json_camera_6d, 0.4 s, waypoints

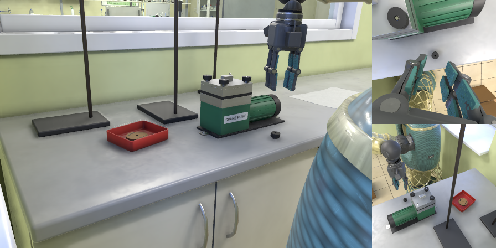R 248 -110 838, -4 94 33, 99 0 12, 38. Camera 320, 2 -95 -32
{"arm": {"position": [0.248, -0.110, 0.838], "rotation": [-0.118, -0.333, 0.936, 0.992, -0.004, 0.124], "gripper": 0.038}}

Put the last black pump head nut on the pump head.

{"arm": {"position": [0.249, -0.013, 0.869], "rotation": [-0.557, -0.287, 0.779, 0.830, -0.158, 0.536], "gripper": 0.038}}
